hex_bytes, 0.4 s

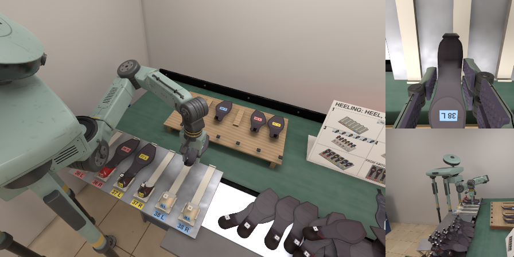R 19 651 493, 0 100 0, -91 0 42, 36. Base. Camera 783, 2 70 71, 100 -3 0

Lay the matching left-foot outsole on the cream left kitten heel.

BFE8BB9A7800800800C1C800800800
